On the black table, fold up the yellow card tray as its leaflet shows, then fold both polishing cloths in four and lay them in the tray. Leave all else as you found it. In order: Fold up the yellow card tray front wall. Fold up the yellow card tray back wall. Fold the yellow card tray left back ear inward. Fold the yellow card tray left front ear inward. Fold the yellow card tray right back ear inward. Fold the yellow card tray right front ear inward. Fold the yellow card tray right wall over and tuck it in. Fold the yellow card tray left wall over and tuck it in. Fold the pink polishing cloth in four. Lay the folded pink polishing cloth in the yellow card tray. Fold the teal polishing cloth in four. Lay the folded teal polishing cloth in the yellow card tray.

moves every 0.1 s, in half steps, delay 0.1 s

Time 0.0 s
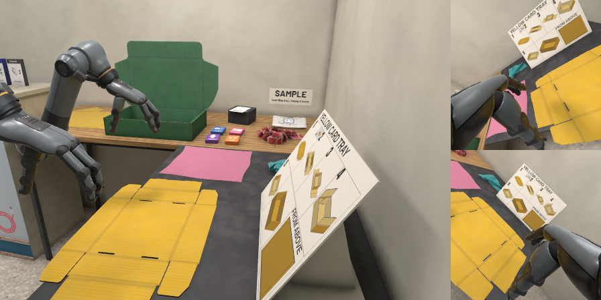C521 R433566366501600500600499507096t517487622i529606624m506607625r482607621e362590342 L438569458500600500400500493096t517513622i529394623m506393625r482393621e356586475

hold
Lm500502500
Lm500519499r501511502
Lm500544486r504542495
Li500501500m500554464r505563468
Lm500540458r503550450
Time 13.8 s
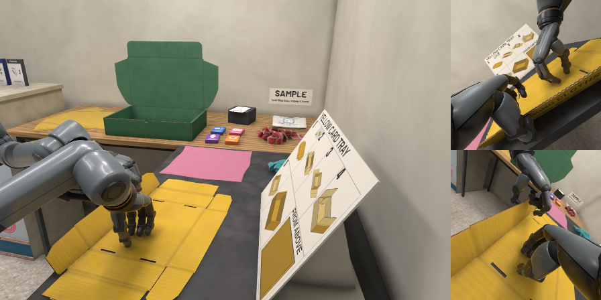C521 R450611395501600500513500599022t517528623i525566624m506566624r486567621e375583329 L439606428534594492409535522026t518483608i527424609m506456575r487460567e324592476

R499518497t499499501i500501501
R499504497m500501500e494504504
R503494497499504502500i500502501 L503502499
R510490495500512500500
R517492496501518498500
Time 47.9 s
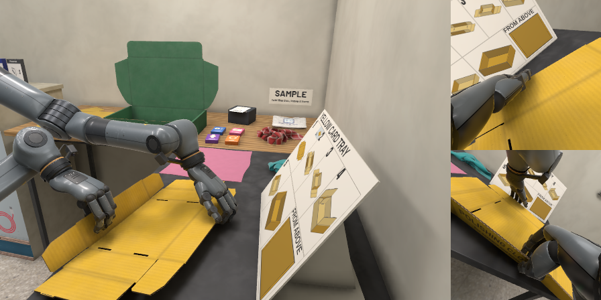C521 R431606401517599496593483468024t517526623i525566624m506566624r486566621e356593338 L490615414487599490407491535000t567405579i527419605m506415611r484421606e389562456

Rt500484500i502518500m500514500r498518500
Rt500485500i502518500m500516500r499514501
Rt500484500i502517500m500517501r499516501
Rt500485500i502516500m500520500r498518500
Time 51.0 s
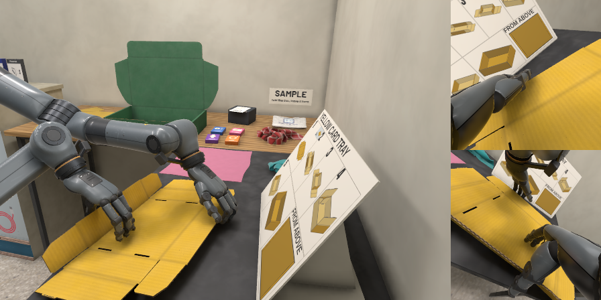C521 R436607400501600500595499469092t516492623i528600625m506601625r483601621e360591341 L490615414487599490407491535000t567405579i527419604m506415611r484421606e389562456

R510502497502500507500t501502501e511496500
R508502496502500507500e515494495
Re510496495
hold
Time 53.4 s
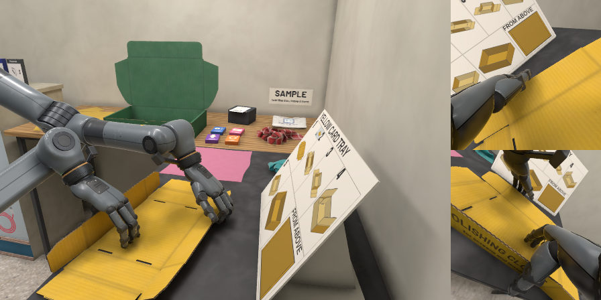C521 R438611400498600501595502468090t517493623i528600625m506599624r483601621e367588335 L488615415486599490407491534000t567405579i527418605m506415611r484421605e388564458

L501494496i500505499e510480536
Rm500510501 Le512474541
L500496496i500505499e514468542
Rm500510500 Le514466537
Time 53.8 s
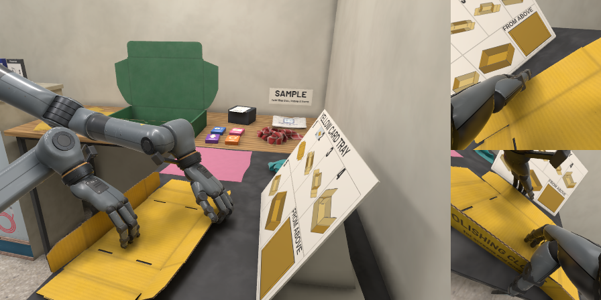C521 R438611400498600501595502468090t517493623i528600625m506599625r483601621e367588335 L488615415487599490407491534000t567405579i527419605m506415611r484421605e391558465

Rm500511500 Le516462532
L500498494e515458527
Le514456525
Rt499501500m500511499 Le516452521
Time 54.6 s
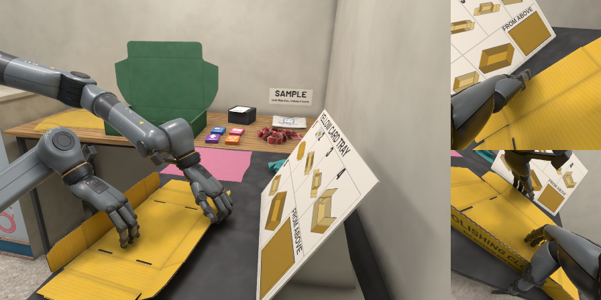C521 R438611400498600501595502468090t516493623i528600625m506601625r483601621e367588335 L488615415487599491406491533000t567405579i527419605m506415611r484421605e396544472

L492480499505500493500
Rt501501500 L487478500507502492500i500504498
L485476501508502490500
Rt501502500 L480478503506502489500r500500501
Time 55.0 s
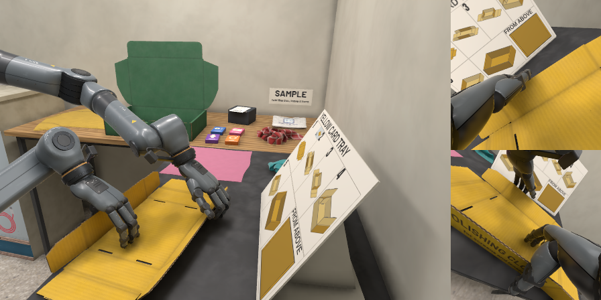C521 R438611400498600501595502468090t517494623i528600625m506601625r483601621e367588335 L486611416492600496406493532000t567405579i527420605m506415611r484421605e394542478

Rt501503500 L477480504505502491500i500503498
L476484506504502491500r500501500
L474488505502500490500r500502500
L474494507500500489500r500502499
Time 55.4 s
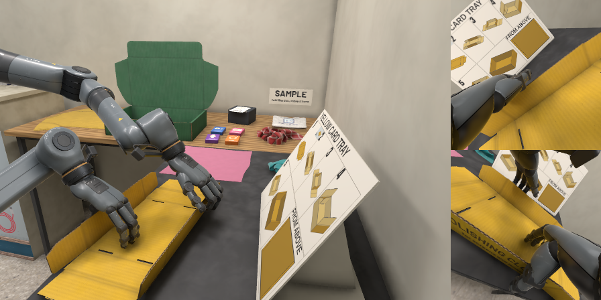C521 R438611400498600501595502468088t517497623i528600625m506603624r483601621e367588335 L482608417497600500406498533000t567405579i527420604m506415611r484420606e392542483

L474498507497500490500i500503499
Rm500507500 L473504509496500492500
L476506508496500492500i500502500e478506530
R502518494502500507500m500506500 L478508507496502492500
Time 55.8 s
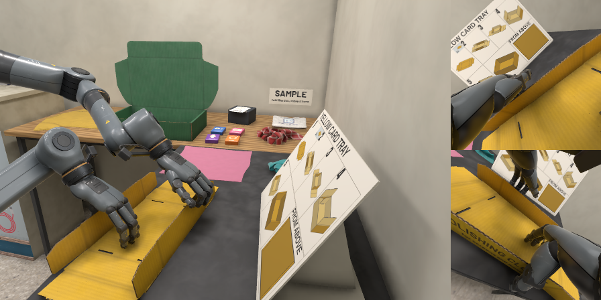C521 R438611400498600501595502468088t518497623i528600625m506603624r483601621e367588335 L476607419505600499406505532000t567405579i527420604m506415611r484421606e386544491

L480512507
Rm500505501 L483512506499500497500
L488510504i500502500r500502499
Rt499501501m500504501
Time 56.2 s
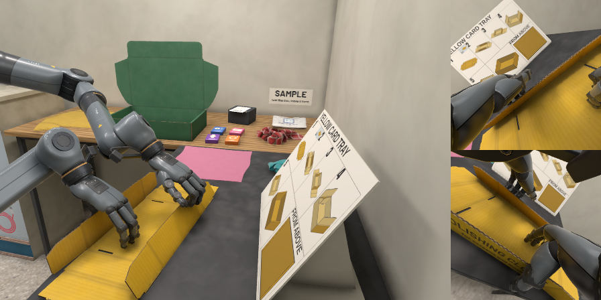C521 R438611400498600501595502468088t518497623i528600625m506603624r483601621e367588335 L472608420509600497406509533000t567405579i527419604m506415611r484420606e383545495

hold
hold
Rm500503500 Lr500503500
hold
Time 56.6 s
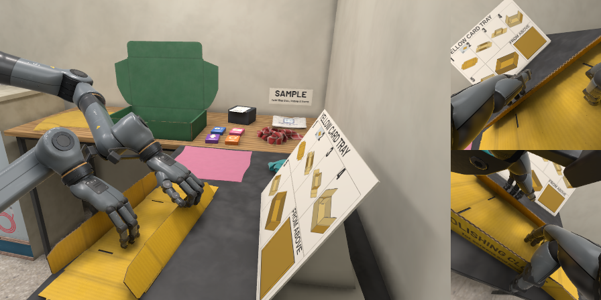C521 R438611400498600501595502468088t517497624i528600625m506603625r483601621e367588335 L471609420509600497406509533000t567405579i527419604m506415611r484421605e383545495

Rm500502501
Rm500502501 Li500501500e506482502
Rt501500500m500501501 Le510472502
Le510470502
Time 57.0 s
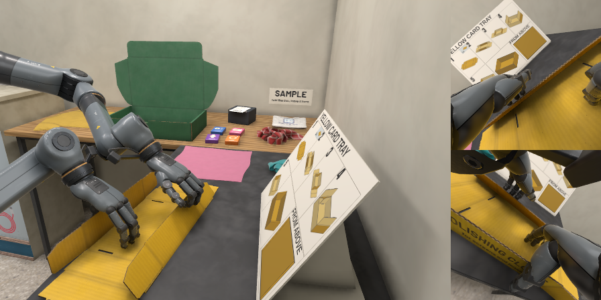C521 R438611400498600501595502468087t517497624i528600625m506603624r483601621e367588335 L471609421509600497406509533000t567405579i527420605m506415611r484421605e384542495

Rm500501501 L495506502499498502500
L489510502499496502500e500488506
Rm500500501 L486512503i500499500e500488506
L488512504e500490504
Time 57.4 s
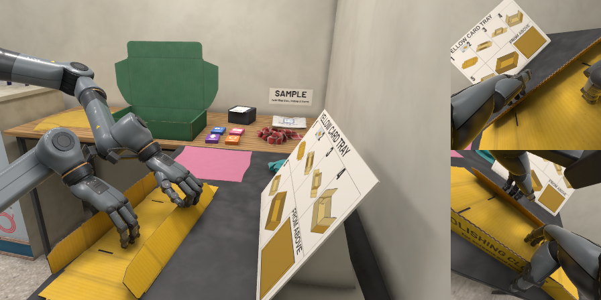C521 R438611400498600501595502468088t518497624i528600625m506603624r483601621e367588335 L470609421509600497406509532000t567405579i527420605m506415611r484420606e385539496

Le499494504
hold
Rm500500502
Rm500499502 L497510501501498503500m500501499r500505499
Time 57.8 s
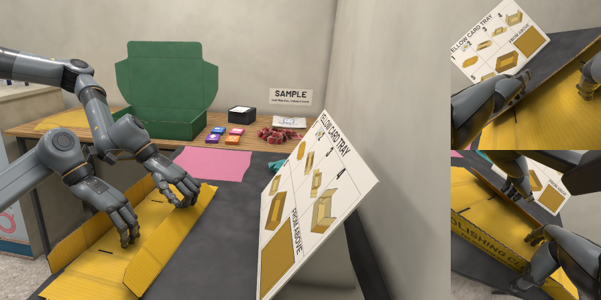C521 R438611399498600501595502469088t518497624i528600625m506602624r483601621e367588335 L469610421509600497406510532000t567405579i527419605m506414611r484420606e385538496

Lm500502499
hold
Rt500501500m500499501 L497508501r501506499
L505502498
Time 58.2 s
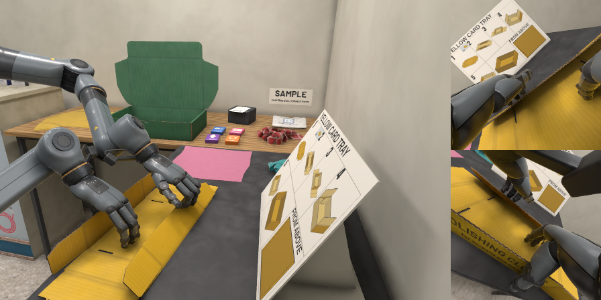C521 R438611399499600501595502469087t518497624i528600625m506602625r483601621e367588335 L469610421509600498406509532000t567405579i527419605m506415610r484420606e385538496

Rm500499501 L515496495m500502500
L524490492
L531488490m500499500
Rm500498501 L538492489
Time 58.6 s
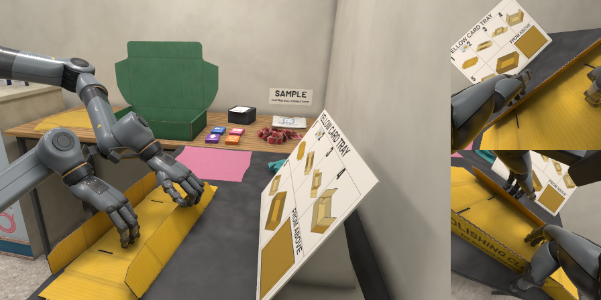C521 R438611399498600501595502469087t518498624i528600625m506602624r483601621e367588335 L473607420508600498405509531000t567405579i527419605m506416610r484424605e387536493

L543498488r500501500
L544504486r500500501
L544508486r500499501
L539504487r500498500
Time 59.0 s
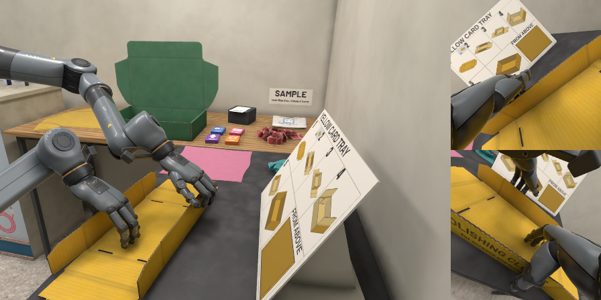C521 R438611399498600501595502469087t518497624i528600625m506602624r483601621e367588335 L482608417508600498405508531000t567405579i527419605m506415610r484424606e392537486

L535496492r500498500
L525482507500508500500r500498500e512476492
L517468523501516503500r500498500
Rm500497502 L513458535500518504500
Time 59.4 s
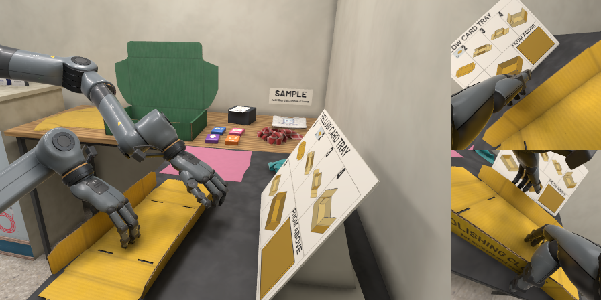C521 R439611399498600501595502469087t518497624i528600625m506601624r483601621e367588335 L487604418507600498407508536000t567405579i527419605m506415610r484422605e394532484

L511458534500520504500
Rt499500500 L511458532502520505500
L512460530502520505500
L510474519
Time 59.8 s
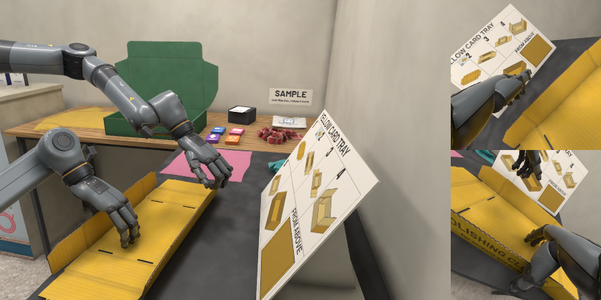C521 R439611399498600501595502468087t517497624i528600625m506601625r483601621e367588335 L489594426504600498413504550000t567405579i527419605m506415610r484421605e394524486

L504492506501504503500
hold
hold
Rt501500500 L503504499500500500500
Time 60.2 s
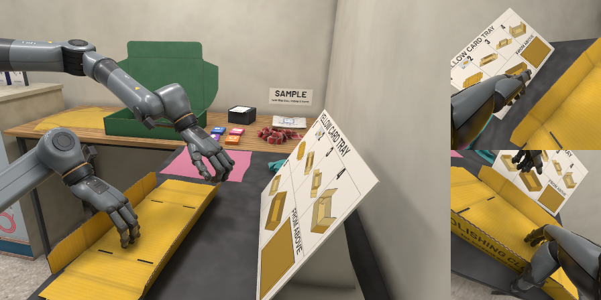C521 R439611399499600501595502468087t517497624i528600625m506601625r483601621e367588335 L489593426503600498414503551000t567405579i527419605m506415610r484421605e394523486

hold
Rm500496502 Li500498501m500500501
Lt499498499i501485507m500493504r500497502
Lt496495497i503462506m500470509r499482508
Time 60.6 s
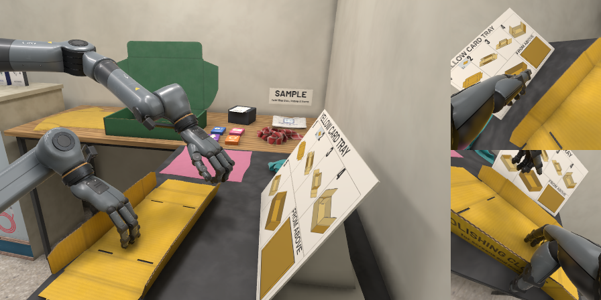C521 R439611399499600501595502468087t518497624i528600625m506601625r483601621e367588335 L489593426503600498414503551000t567405579i528414608m506413612r484420606e394523486

Lt494494496i505449494m500448501r496459506
Lt493494496i504460488m500447488r495451497
Lt494496498i502478486m500466483r496462488
Rm500496501 Lt497498499m500485488r498480488
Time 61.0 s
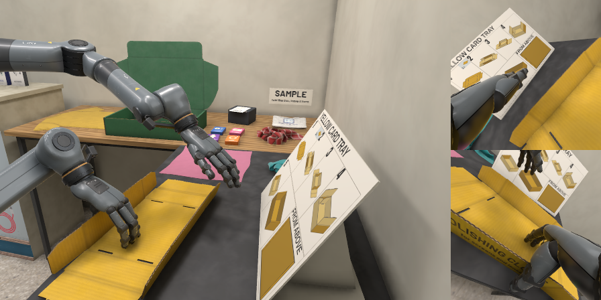C521 R439611399499600501595502468087t518497624i528600625m506601625r483601621e367588335 L489593426503600498414503551024t560398575i533361600m506353607r479368607e394523486

Li500498498m500498498
Lt500504505i499506506m500517512r500502502
Rt500501500 Lt497511512i498516514m500573520r504541519
Lt490517516i498521516m500604484r508589503
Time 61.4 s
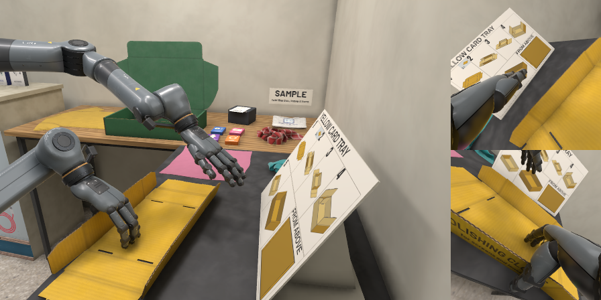C521 R439611399499600501595502469087t518497624i528600625m506601624r483601621e367588335 L489593426503600498414503551013t558401580i532366605m506378621r480373611e394523486

Lt480520514i497522515m500582448r507592458
Lt482515509m500536448r504554440
Lt488506501i499509505
Lt497504501i500505502m500501493
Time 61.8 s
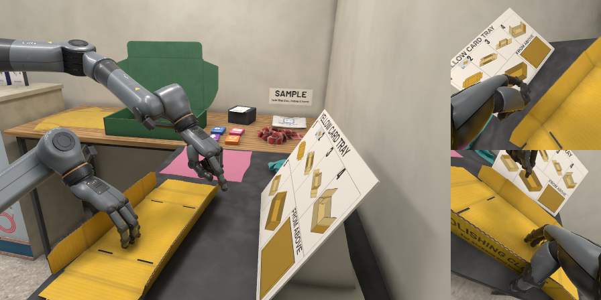C521 R439611399499600501595502469086t518497624i528600625m506601624r483601621e367588335 L489593426503600498414503551000t537420593i530388620m506460570r487463563e394523486

Lt498502500m500499495r500500496
L507502515501502503500t499502502m500499496
L517502547502506505500r500500499
Rt499500500 L521502568504508508500
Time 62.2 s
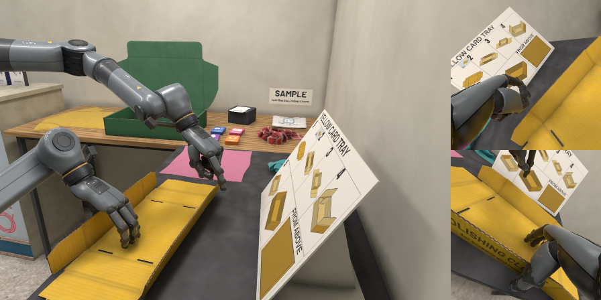C521 R439611399499600501595502469086t518497624i528600625m506601624r483601621e367588335 L491593431501600499415502553000t536422594i530390621m506460565r487463559e394523486

L521504570505508508500e502498494
L517504562505508508500
L516506553507508509500
L513508545507508509500
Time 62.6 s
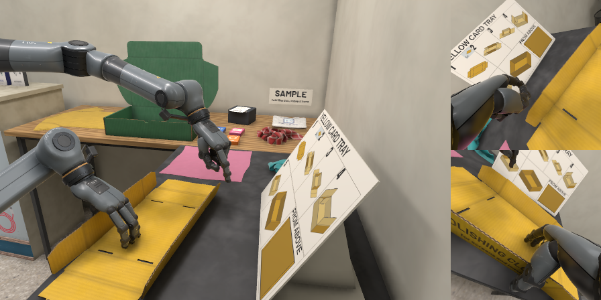C521 R439611399499600501595502468087t517497624i528600625m506601624r483601621e367588335 L494594443496600503418495557000t536423595i530390621m506460565r487463559e394524486

L509508538505508508500
L508510531506506507500
Rt501500500 L504514523506506507500
L501524515504504506500
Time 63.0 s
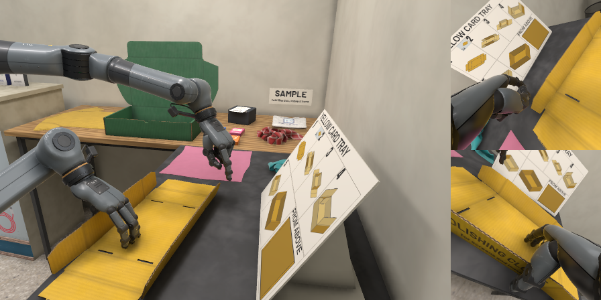C521 R439611399499600501595502468087t517497624i528600625m506601624r483601621e367588335 L495596452490599508422488562000t536423595i530390621m506460565r487463559e397526480

L497542507
L492546505
L483530506
L475512510500502500500
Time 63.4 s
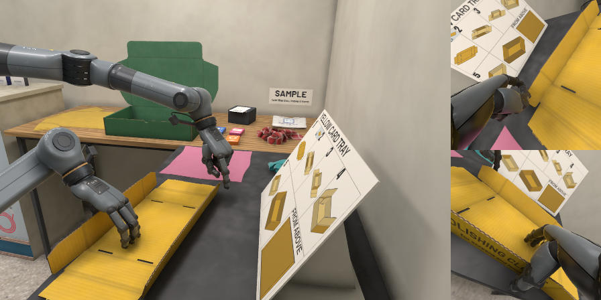C521 R439611399498600501595502469087t518497624i528600625m506601624r483601621e367588335 L493603453489599509423486562000t536423595i529390621m506460565r487463559e396530481

L469504514500506500500e479484544
L468504518500508500500
Rt500501500 L464504516500508500500
L459506512499510502500
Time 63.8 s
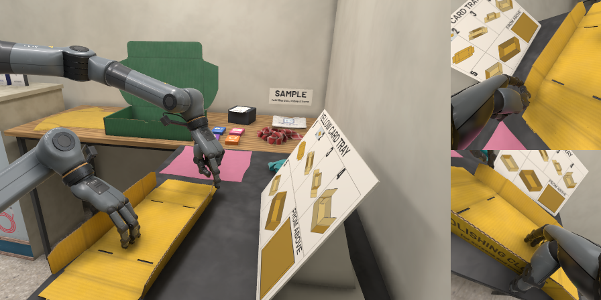C521 R439611399498600501595502469087t518497624i528600625m506601624r483601621e367587335 L485604457490599509426486566000t536423595i530390620m506460565r487463559e391527491

L457506505499510502500
Rt499500500 L458504497499510502500
L459506489502510501500
L464504482502510501500
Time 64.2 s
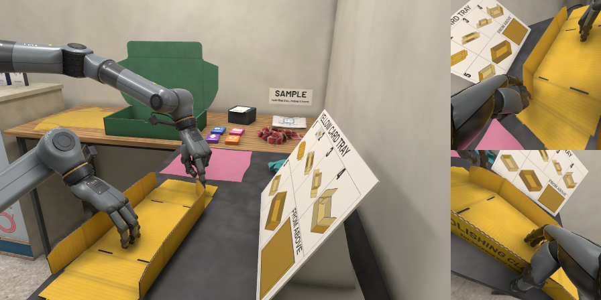C521 R439611399498600501595502468087t517497624i528600625m506601624r483601621e367587335 L476604457491599510431486571000t536423595i530390620m506460565r487463559e386525498

L467502475499510502500
Rm500496502 L473502469499510502500
L477502464500510500500
L483502459500510500500e503490497
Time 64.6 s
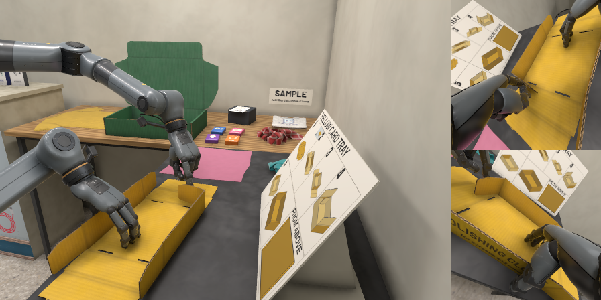C521 R439611399498600501595502468087t517497624i528600625m506601625r483601621e367587335 L469604451491599511436486576000t536423595i529390621m506460565r487463559e384525501

L491502460499510502500
Rm500496502 L498502459499510502500
Rt501500500 L504502461500508500500
L507500464500508500500
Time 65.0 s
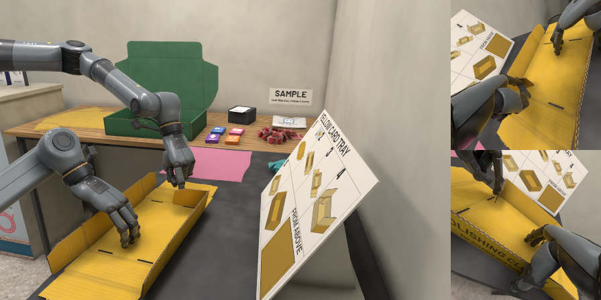C521 R439611399499600501595502468087t517497624i528600625m506601625r483601621e367588335 L468605442492599511442486580000t536423595i529391621m506460565r487463559e386524498

L510500467500508500500
L512502473500506500500i500499500
L512502479500504500500
L510502485500504500500
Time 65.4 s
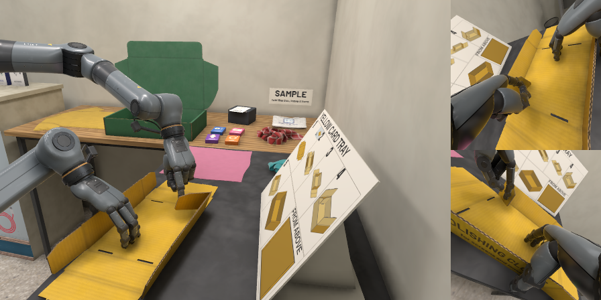C521 R439611399499600501595502468087t518497624i528600625m506601625r483601621e367588335 L470604436493599512445486583000t536423595i529390621m506460565r487463559e389526494

Rm500496501
hold
hold
Rt500501500 Li500499499
hold
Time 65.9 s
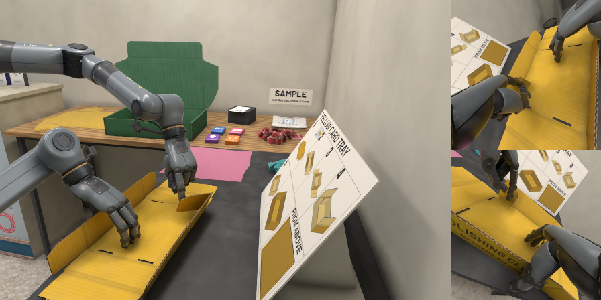C521 R439611399499600501595502468087t518497624i528600625m506601624r483601621e367588335 L470604435493599512446486583000t536423595i529391621m506460565r487463559e389526493

L504504500
Rt499500500 Li500498500
L504504500
hold
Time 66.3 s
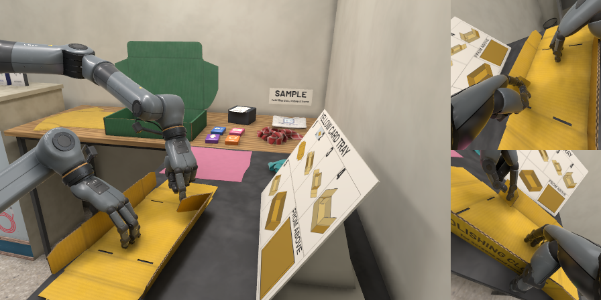C521 R439611399499600501595502468087t517497623i528600625m506601624r483601621e367588335 L471605436493599512446486583000t536423595i530389621m506460565r487463559e390526493

L503502499i500499499
L502502501i500498499
L498502510i500499499
L493502523i500501500
L493502536
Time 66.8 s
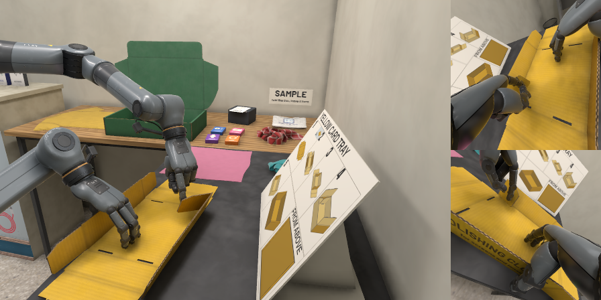C521 R439611399499600501595502468087t517497623i528600625m506601624r483601621e367588335 L470605437493599512446486583000t536423595i530388620m506460565r487463559e388526495

L496502545
L503502548
Rt500500501 L513502552e492498510
L522502549e497498501
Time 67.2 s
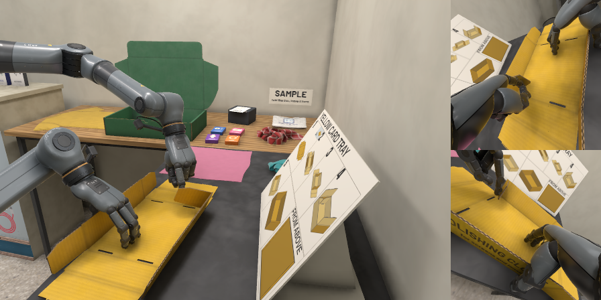C521 R439611399499600501595502468087t517497623i528600625m506601624r483601621e367588335 L470605447493599512446486583000t536423595i530390620m506460565r487463559e386526498

L528500545
Rt501501500 L533500536
L533502532
L513498539500502500500
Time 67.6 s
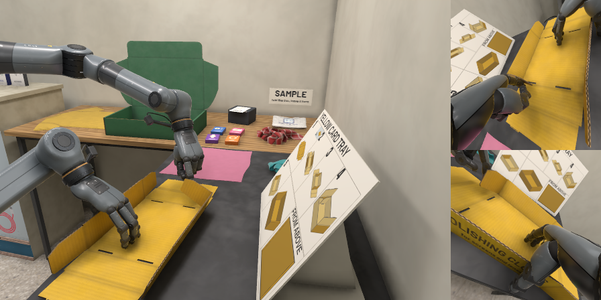C521 R439611399498600501595502468087t517497624i528600625m506601624r483601621e367588335 L475605456493599512446486583000t536423595i530390620m506460565r487463559e388528496

L489492551500504500500
L474490557500506500500
L469492555500506500500
L466494551500506500500e465484536
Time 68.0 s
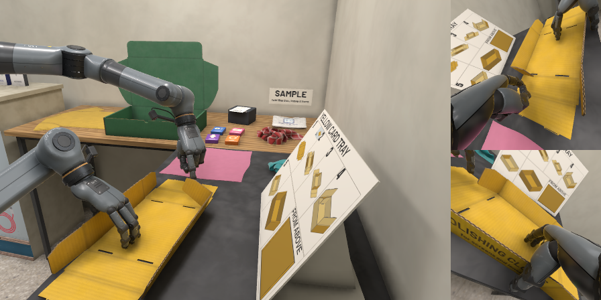C521 R439611399498600501595502468087t518497624i528600625m506601624r483601621e367588335 L473603466493599512449487585000t536423595i530390620m506460565r487463559e382527502

L463498548501506503500e466484532
Rm500496502 L459498547501508503500e465488532
L455500545499512502500e463490531
Rt500501500 L453500540500512500500
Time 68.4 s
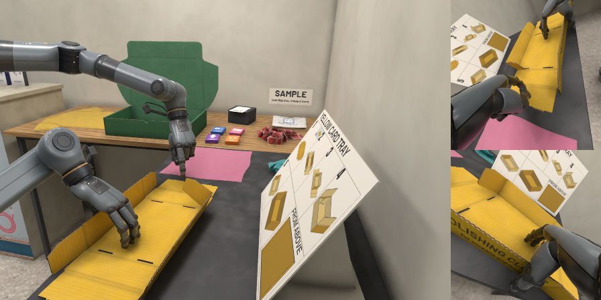C521 R439611399499600501595502469087t518497624i528600625m506601625r483601621e367588335 L464602477494599513454486588000t536423595i530390620m506460565r487463559e374524509

L449500534500512500500
Rt499500500 L443502528499512502500
L441504521499512502500
L443508510499512502500
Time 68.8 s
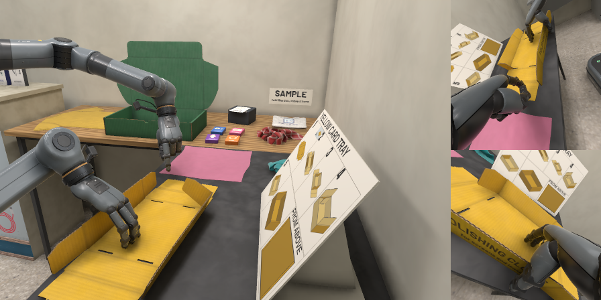C521 R439611399499600501595502468087t517497624i528600625m506601625r483601621e367588335 L452602484495599513462486591000t536423595i530390620m506460565r487463559e365521516

L449506498499514502500
L459508472501512503500
L470508450501510503500
Rt500501500 L483508459
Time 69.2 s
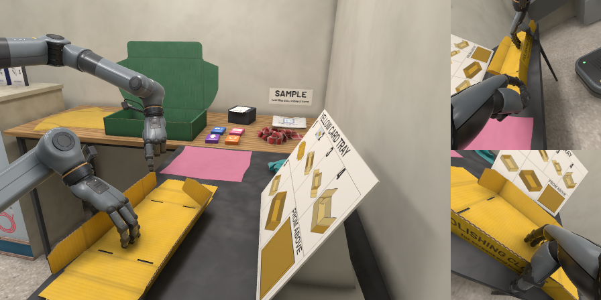C521 R439611399499600501595502468087t517497624i528600625m506601625r483601621e367588335 L441603481496599514471486595000t536423595i530390620m506460565r487463559e360519518

Rm500496501 L497504484500502500500
hold
Rt501500500 L503500499
L503500499
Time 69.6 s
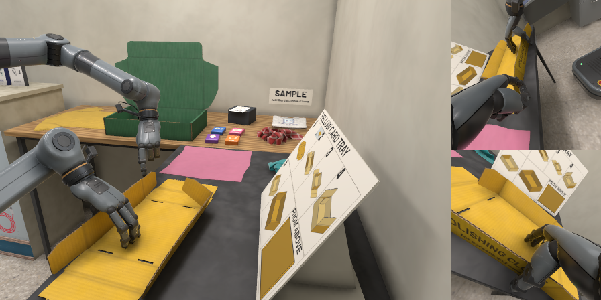C521 R439611399499600501595502468086t517498624i528600625m506601624r483601621e367588335 L440604478496599514472486595000t536423595i530390620m506460565r487463559e359519518

hold
hold
L508502490e510496495
L517504483500502500500
L532504484500504500500
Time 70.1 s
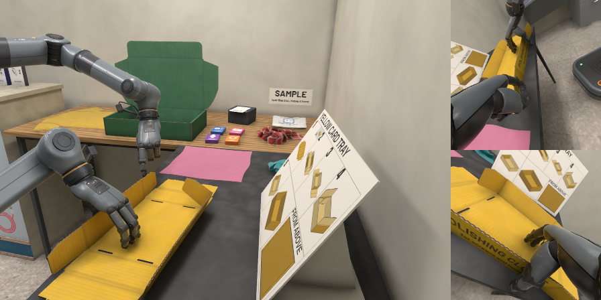C521 R439611399498600501595502468087t518497624i528600625m506601624r483601621e367587335 L441604476496599514472486595000t536423595i530390620m506460565r487463559e361519517

L542502490500506500500
L548502490500506500500
L551504485500506500500
L549504478500506500500
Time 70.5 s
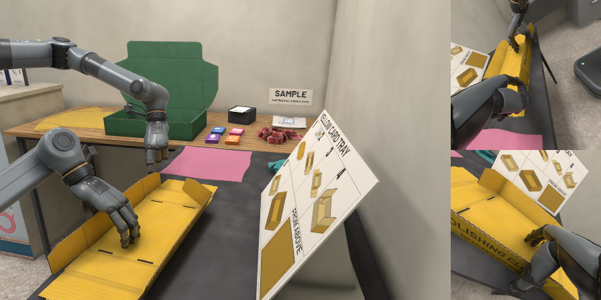C521 R439611399498600501595502468087t518497624i528600625m506601624r483601621e367588335 L449604474497599513476486596000t536423595i530390620m506460565r487463559e370523513

Rt499499500 L545504470500506500500
Rt499496500 L541504464500508500500
Rt499496500m500496502 L534504460500508500500
L527502457500506500500e532502471
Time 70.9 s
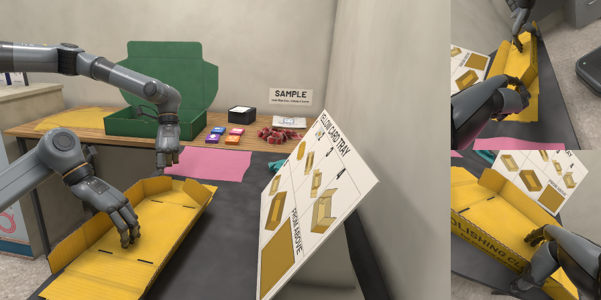C521 R439611399498600501595502468090t517494624i528600625m506601624r483601621e367587335 L458605467497599513482486597000t536423595i530390620m506460565r487463559e378527506

Rt500499500 L520502452501506498500
L514500452501506498500
L505502453500506500500
Ri500499500m500497501r500498500 L498502454500506500500i500499500
